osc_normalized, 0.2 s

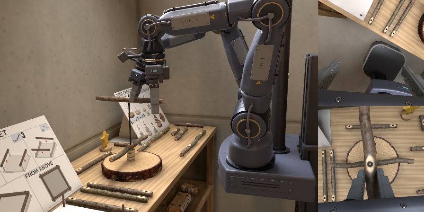R 517 31 304, 36 -2 -93, -5 -100 0, 20. L 331 330 342, 0 0 -100, 34 -94 0, 110. Base. Camera 29 1238 535, 30 -93 -20, -95 -30 -2

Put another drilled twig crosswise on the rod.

[0.001, -0.005, -0.284, 0.000, 0.000, 0.000, 0.99, 0.000, 0.000, 0.000, 0.000, 0.000, 0.000, -1.00, 0.000, 0.000, 0.000]
